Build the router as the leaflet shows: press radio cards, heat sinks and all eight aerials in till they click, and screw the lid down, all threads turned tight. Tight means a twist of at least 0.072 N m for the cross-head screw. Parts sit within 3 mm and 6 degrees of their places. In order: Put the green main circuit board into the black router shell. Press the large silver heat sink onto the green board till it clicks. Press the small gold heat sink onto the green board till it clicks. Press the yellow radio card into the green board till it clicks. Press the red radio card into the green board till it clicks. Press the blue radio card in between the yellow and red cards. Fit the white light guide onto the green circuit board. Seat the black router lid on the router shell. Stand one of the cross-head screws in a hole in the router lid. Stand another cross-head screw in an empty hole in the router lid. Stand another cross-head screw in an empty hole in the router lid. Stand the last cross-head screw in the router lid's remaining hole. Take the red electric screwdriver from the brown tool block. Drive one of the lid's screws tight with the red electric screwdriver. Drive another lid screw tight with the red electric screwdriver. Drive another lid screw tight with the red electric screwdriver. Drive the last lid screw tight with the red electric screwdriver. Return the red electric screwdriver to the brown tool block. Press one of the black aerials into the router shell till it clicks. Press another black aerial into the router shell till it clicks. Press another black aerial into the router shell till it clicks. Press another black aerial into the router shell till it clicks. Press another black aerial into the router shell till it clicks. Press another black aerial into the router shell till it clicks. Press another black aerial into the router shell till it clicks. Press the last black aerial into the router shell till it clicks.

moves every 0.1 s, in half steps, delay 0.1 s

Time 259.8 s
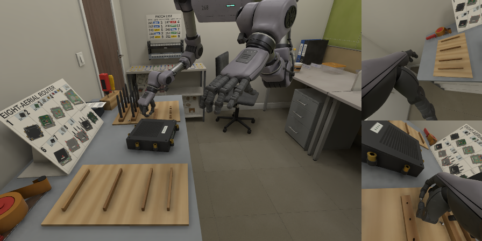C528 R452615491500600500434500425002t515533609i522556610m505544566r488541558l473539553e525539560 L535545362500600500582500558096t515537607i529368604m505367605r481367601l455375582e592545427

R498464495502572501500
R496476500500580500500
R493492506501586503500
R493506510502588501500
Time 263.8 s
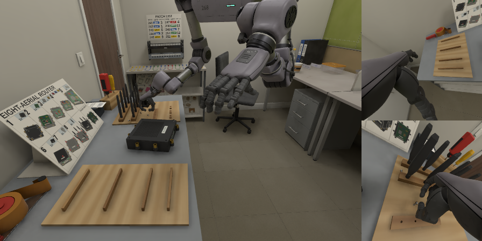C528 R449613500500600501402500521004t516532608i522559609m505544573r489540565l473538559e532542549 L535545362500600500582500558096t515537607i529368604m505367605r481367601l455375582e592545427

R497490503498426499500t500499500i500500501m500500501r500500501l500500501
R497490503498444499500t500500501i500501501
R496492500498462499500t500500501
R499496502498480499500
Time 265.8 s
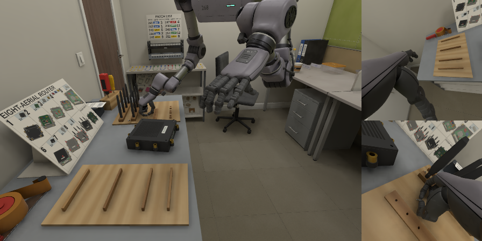C528 R448621501500600500407499463000t515537609i522555611m505544574r489540566l473538560e526539560 L535545362500600500582500558096t515537607i529368604m505367605r481367601l455375582e592545427

Rm500500497r500500497
Rt501504498i500496498m500500497l500500497
Ri500497499m500500497r500500497
Rt500503499m500500497r500500497l500500498
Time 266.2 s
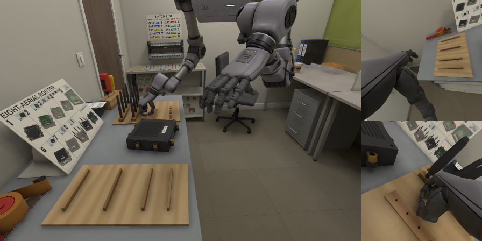C528 R448621501500600500407500463000t516537608i522554609m505544571r489540563l473538557e526539560 L535545362500600500582500558096t515537607i529368604m505367605r481367601l455375582e592545427

Rm500500497l500500498
R500498500m500500497r500501498
R500490500
R503482499502498501500r500501499l500501499
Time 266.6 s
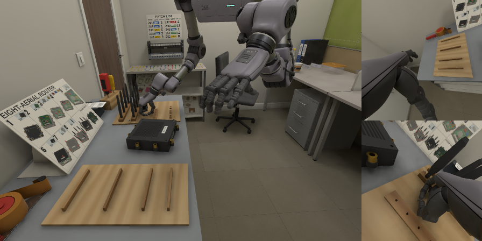C528 R448620501500600500407500463000t515537608i522554609m505544567r488541560l473538555e526539560 L535545362500600500582500558096t515537607i529368604m505367605r481367601l455375582e592545427

R512474499504488502500
R523468497505476504500
R529462484509464508500
R528454466510454511500
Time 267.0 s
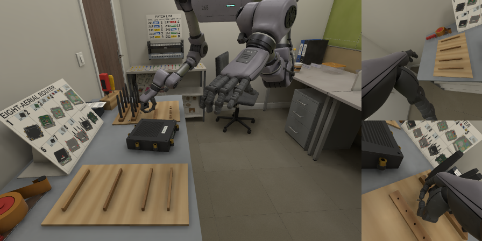C528 R452613500495600504415498448000t515537608i522554609m505544567r488542559l473538554e531537561 L535546362500600500582500558096t515537607i529368604m505367605r481367601l455375582e592545427

R518454444510448513500
R506456431511444516500
R496462420508444517500
R490466413505440518500
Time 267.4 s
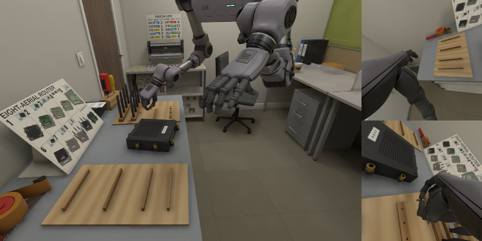C528 R454604485481598507443495418000t515537608i522554609m505544567r488542559l473538554e535539553 L535545362500600500582500558096t515537607i529368604m505367605r481367601l455375582e592545427

R489470406503436519500
R491474400502434520500
R495478397499432523500
R501482398495428522500
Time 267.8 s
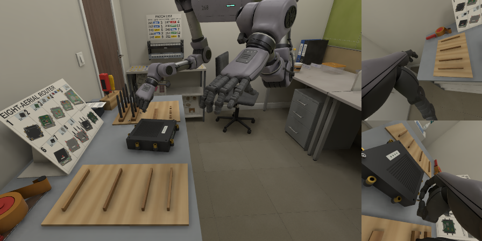C528 R451598463464593495490491401000t515537608i522554609m505544567r488542559l473538554e531544540 L535545362500600500582500558096t515537607i529368604m505367605r481367601l455375582e592545427

R510488397490424522500
R517492396486420522500
R529500404483418519500
R537504409479416517500
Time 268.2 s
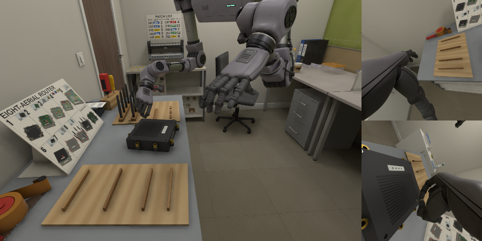C528 R455595440461585464549486414000t515537608i522554609m505544567r488542559l473538554e519548530 L535545362500600500582500558096t515537607i529368604m505367605r481367601l455375582e592545427

R549510417477416514500
R560514424474416508500
R569518432472416503500
R571522442473420501500
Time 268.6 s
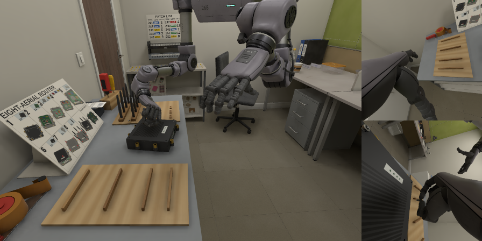C528 R470597421487571431591481463000t515537608i522554609m505544567r488542559l473538554e506549517 L535545362500600500582500558096t515537607i529368604m505367605r481367601l455375582e592545427

R570524454477430499500
R562522468483444495500
R540520485491464496500
R518520495496480498500
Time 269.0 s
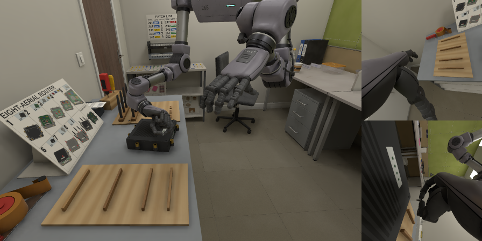C528 R484602413519561423597478506000t515537608i522554609m505544567r488542559l473538554e498546503 L535545361500600500582500558096t515537607i529368604m505367605r481367601l455375582e592545427

hold
R500504500501498498500t502504499l500501499
hold
hold
